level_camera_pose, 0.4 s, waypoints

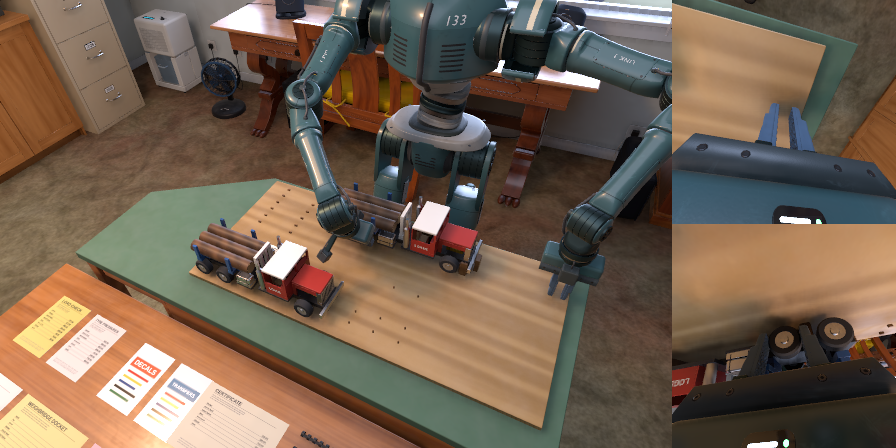R 11 797 770, 25 85 47, -88 0 47, 43. L 443 821 604, 0 100 0, 88 0 -48, 16. Base. Camera 845, -4 69 72, 100 6 0
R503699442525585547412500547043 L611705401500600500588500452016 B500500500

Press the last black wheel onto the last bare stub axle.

R505700447525585547412500547032 L611709401500600500588500452016
